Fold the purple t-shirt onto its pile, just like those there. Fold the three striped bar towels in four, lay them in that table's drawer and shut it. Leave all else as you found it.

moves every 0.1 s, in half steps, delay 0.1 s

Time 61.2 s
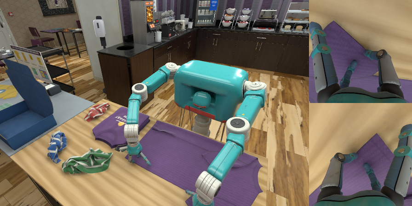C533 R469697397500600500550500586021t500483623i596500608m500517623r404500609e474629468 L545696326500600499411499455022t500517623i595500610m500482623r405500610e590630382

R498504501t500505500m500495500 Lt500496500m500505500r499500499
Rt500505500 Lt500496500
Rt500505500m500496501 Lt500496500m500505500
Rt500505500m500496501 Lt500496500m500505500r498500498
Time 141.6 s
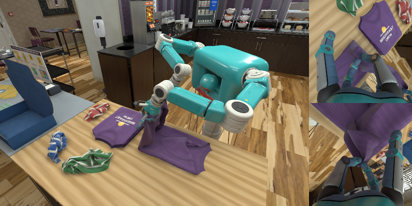C533 R512633460458588521422453540000t500495621i585500618m500508620r424500621e513565514 L486633408459588522421453540002t500508623i576500622m500492622r415500617e572595364

R492496530500510500500 L475498537500508500500 B498514524
R493498528500508500500 L477498537500508500500 B498515525
R493498526500508500500 L478496533500508500500 B498516523
R494498524500510500500 L479498534500510500500 B498517522
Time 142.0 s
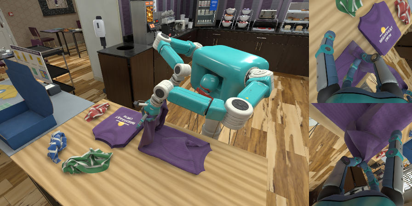C533 R512633460458588521422453540000t500495621i585500618m500508620r424500621e509564513 L486633408459588522421453540002t500508623i576500622m500492622r415500617e574596369

R494496527500510500500 L480496535500510500500 B498518521
R495496525502508501500 L479496534499508502500 B498519519
R494496525500508500500 L480496532499506502500 B498520517
R495498523500508500500 L482496529500506500500 B498520516
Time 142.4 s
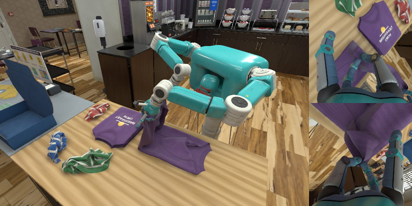C533 R512633460458588522422453541000t500495621i585500618m500508620r424500621e506564511 L485633409458588522422453541002t500508623i576500622m500492622r415500617e575595373

R494498520500508500500 L482496527500508500500 B498521514
R497498519500506500500 L485496526500508500500 B498522512
R498496518500504500500 L487496523500506500500 B498523510
R497496515500504500500 L489496519500504500500 B498523508
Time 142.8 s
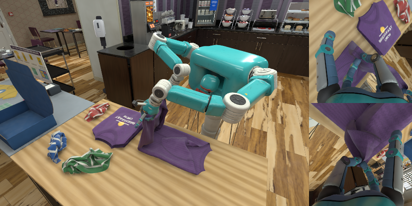C533 R511633461458588522422453541000t500495621i585500618m500508620r424500621e503563511 L484633410459589522422454542002t500508623i576500622m500492622r415500617e575595377

R499498512500504500500 L491496516500504500500 B498524506
R500498510500504500500 L493498513 B497524504
R499496509 L496496512499502502500
R500496507500502500500 L497496510
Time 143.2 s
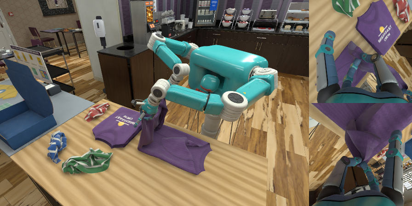C533 R511633462459588523423453542000t500495621i585500618m500508620r424500621e502563511 L483633412459588523423453543002t500508623i576500622m500492622r415500617e574595380

L498498506
R500498503 L500498503500502500500
L500496503
hold
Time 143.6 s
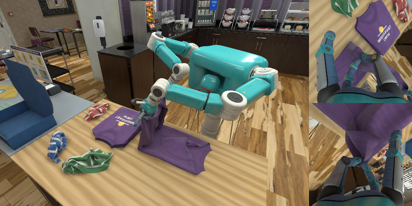C533 R511633463459588523423453543000t500495621i585500618m500508620r424500621e501563512 L483633412459588523423453544002t500508623i576500622m500492622r415500617e574595380

hold
hold
B500500500
hold
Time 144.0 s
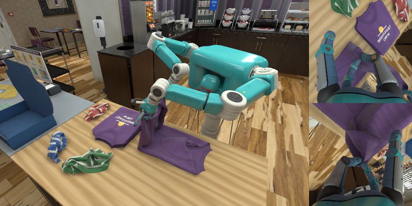C533 R511633463459588523423453543000t500495621i585500618m500508620r424500621e501563512 L483633412459588523423453544002t500508623i576500622m500492622r415500617e573595380

hold
hold
L506494502
hold
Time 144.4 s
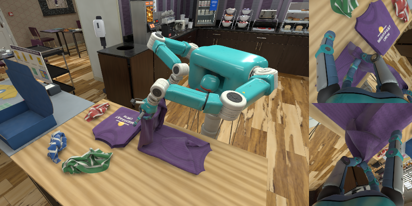C533 R511633463459588523423453543000t500495621i585500618m500508620r424500621e501563512 L483633413459588523423453544002t500508623i576500622m500492622r415500617e573595380

hold
hold
L502496504
hold
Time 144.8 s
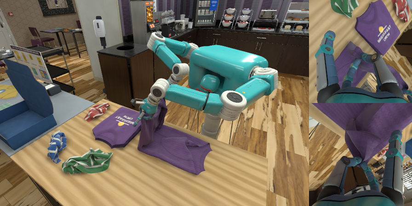C533 R511633463459588523423453543000t500495621i585500618m500508620r424500621e501563512 L483633412459588523423453544002t500508623i576500622m500492622r415500617e574595380

hold
hold
hold
hold
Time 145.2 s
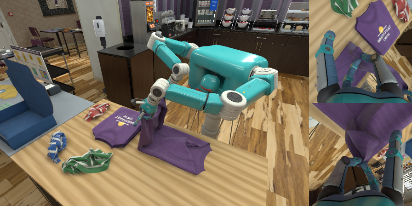C533 R511633463459588523423453543000t500495621i585500618m500508620r424500621e501563512 L483633412459588523423453544002t500508623i576500622m500492622r415500617e573595380

hold
hold
hold
hold
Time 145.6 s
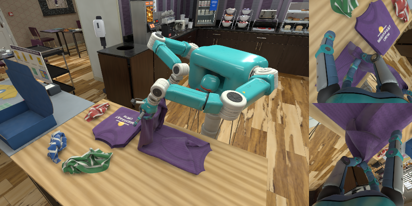C533 R511633463459588523423453543000t500495621i585500618m500508620r424500621e501563512 L483633412459588523423453544002t500508623i576500622m500492622r415500617e573595380

hold
R518502493 L518502493
R535510486 L533508485
R551516478 L548514475
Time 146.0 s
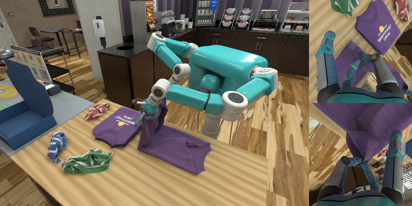C533 R514634461459588523423453543000t500495621i585500618m500508620r424500621e503564509 L486634411459588523423453544002t500508623i576500622m500492622r415500617e576596377

R557520473500502500500 L557520473
R558524471 L558524471
R558526471 L556526471
R557530473 L555528473
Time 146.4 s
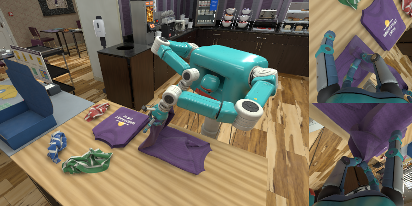C533 R526640455459588523423453543000t500495621i585500618m500508620r424500621e509568498 L498640405459588523423453544002t500508623i576500622m500492622r415500617e587600368

R555532473 L553532472
R549532474 L549532474
R544530478 L542528476
R533524485 L533522482
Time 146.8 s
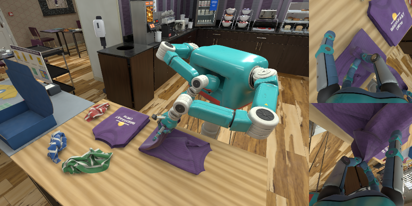C533 R536646449459588523423453543000t500495621i585500618m500508620r424500621e515572491 L507646399459588523423453544002t500508623i576500622m500492622r415500617e595603362

R523518489498500499500 L523516489
R511508495 L514508495
hold
hold
